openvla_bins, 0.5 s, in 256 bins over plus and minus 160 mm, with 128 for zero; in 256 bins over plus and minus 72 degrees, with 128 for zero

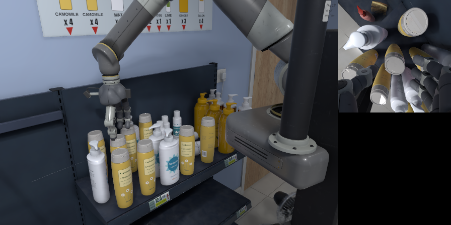R -197 60 898, 3 94 34, 6 -34 94, 72, tips 0 -49 176, 30 46 178, 0 46 178, -30 47 178. Base. Camera 601, -3 -94 -33

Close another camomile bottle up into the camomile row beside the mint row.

129 162 140 128 128 128 80 128 138 128 128 118 128 128 118 128 128 118 128 128 128 128
